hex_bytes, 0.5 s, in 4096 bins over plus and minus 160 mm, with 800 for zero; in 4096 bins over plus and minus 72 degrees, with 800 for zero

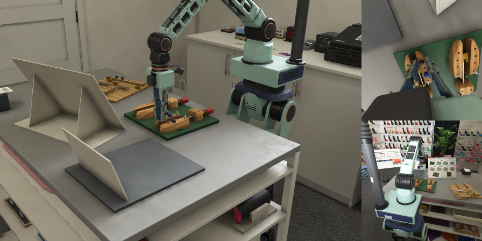R -71 574 1360, 0 100 0, -64 0 77, 24. Base. Camera 638, 0 40 92, 100 -1 0

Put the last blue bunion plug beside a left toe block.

7DA8576C1800800800D3F800800800
